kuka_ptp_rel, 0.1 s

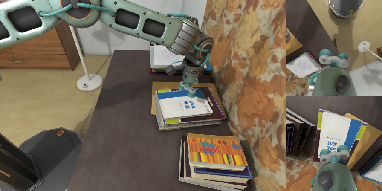R joints 111 27 -21 49 -20 -59 -8, 629 -581 160, 0 -1 -100, 12 99 -1, 40. L joints 134 -9 56 77 58 -52 -3, 528 -46 333, 0 0 -100, 0 100 0, 40. Torso joints 670. Camera 213 -802 590, 46 53 -71, 74 -67 -2

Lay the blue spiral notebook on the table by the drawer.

R: PTP_REL {A1 -0.04, A2 -0.23, A3 0.13, A4 0.04, A5 0.10, A6 0.02, A7 0.16}
